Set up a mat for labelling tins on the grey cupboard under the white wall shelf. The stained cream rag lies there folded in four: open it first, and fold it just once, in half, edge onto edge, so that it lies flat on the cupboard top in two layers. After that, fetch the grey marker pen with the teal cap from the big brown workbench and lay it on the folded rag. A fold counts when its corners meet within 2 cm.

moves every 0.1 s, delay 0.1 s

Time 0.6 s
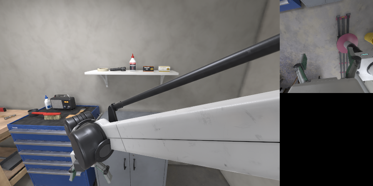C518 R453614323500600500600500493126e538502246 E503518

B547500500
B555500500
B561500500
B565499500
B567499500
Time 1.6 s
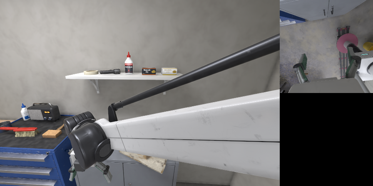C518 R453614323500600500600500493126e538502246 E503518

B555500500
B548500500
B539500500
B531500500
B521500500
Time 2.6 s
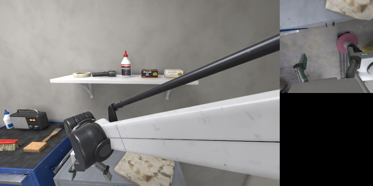C518 R453614323500600500600500493126e538502246 E503518

hold
R505503505500502500500
R511508511500504500500
R520514521500508500500
R528519529500511500500
R535524536500513500500
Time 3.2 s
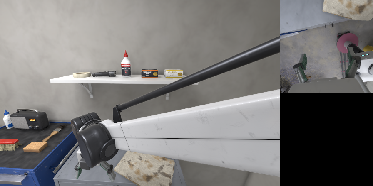C518 R458618329500600500599500486126e537502248 E503518

R539527541500515500500
R541528543500515500500
R541528543500515499500
R540527541501513499500
R539527540501512499500
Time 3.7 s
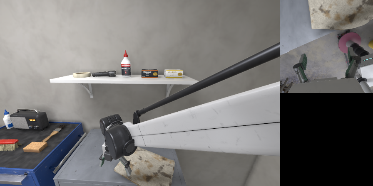C518 R474630346500600499594500466126e534504257 E503518

R539527541501510500500
R540527542500508500500
R541528542500506499500
R540527542500504499500
R539527540
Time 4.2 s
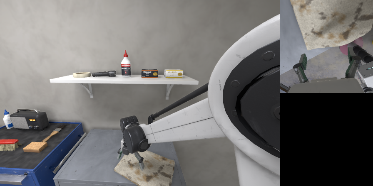C518 R491641362500600499589500455126e533508271 E503518

R535524537
R529520530
R522515522
R513509513
hold
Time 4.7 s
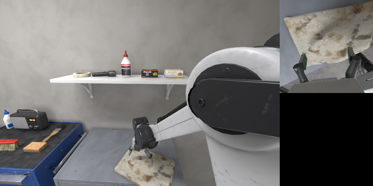C518 R503649374500600499589500455126e534513282 E503518

hold
hold
hold
R500507502
R499515504500501500500
R499525507
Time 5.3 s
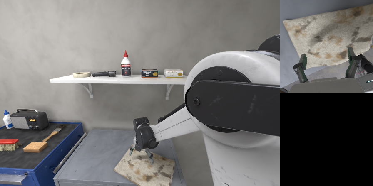C518 R503651375500600500589500454126e533514284 E503518

R498531508500502500500
R499530506
R499525504
R499520502
R500516502
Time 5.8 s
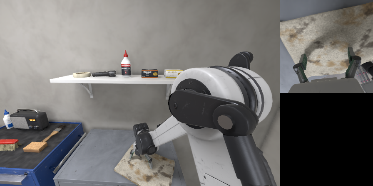C518 R503662377500600500588500453126e530519293 E503518

R501511505500497500500
R503506509500494500500
R505506518500489500500
R508506525500484500500
R510506530500481500500
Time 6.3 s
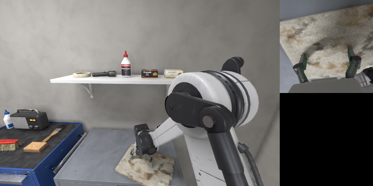C518 R504663382500600500593500462126e530521296 E503518

R510507533500479500500
R511507534500479500500
R510506533501480500500
R508506527501483500500
R506506521501487500500
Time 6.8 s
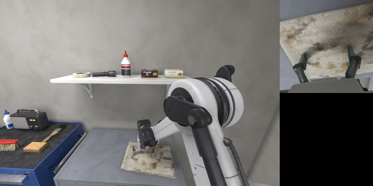C518 R508663394500600500599500489126e532525303 E503518

R504506513500492500500
hold
hold
hold
hold
R500499502
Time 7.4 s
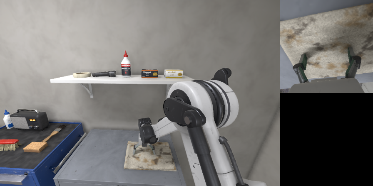C518 R509663397500600500600500496126e532526304 E503518

R501491502
R503480501
R506470500501499500490
R516470499501500500485
R527475500500500500466
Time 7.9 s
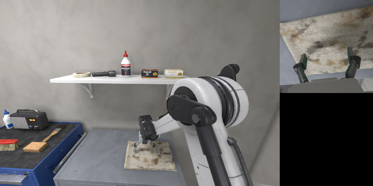C518 R511655397500600500600500496116e534522299 E503518

R542482499
R552487499500500500468
R558490499
R560492499500500500468
R558493499
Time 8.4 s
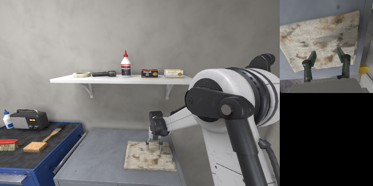C518 R531650396499600500600501496058e543518295 E503518

R554493499500500499486
R545494499
R534496499
R520498499
hold
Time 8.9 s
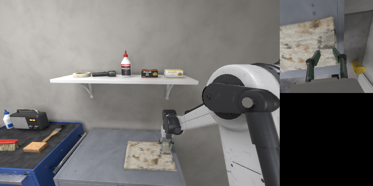C518 R549647395500600500600500496045e549517293 E503518

hold
hold
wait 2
R499508499
R498516497
R497523496500501500500
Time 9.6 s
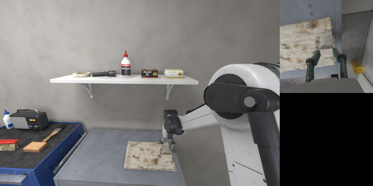C518 R549648395500600500600500496045e549518294 E503518

R497525496
R497523497
R498520498
R499518499
R500516500500500500491
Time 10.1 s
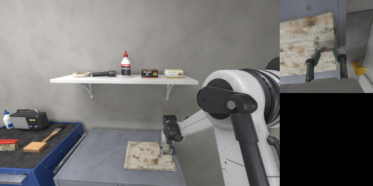C518 R548658394500600500600500495045e549521298 E503518

R499511500
R498506501500500500482
R497505501
R497505501500500501490
R496505501
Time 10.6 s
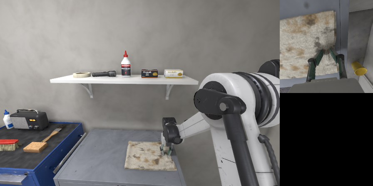C518 R548660394501600500600499495025e548522300 E503518

R496505501500500501490
R496505501500500501490
R496506501500500501493
R496506500500500501495
R496506500
